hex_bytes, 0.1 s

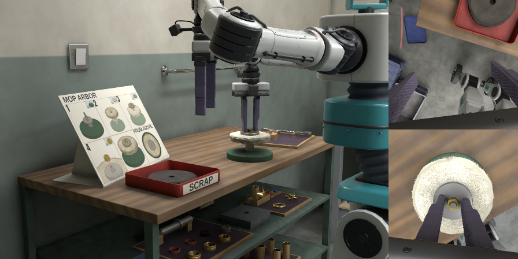R 203 296 1732, 0 100 0, 98 0 19, 29. L 29 153 1217, 0 100 0, 21 0 98, 128. Base. Camera 1227, 0 17 99, 100 1 0

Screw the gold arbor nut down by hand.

8048038027FB7FF565C5E800800800800800800000800800800
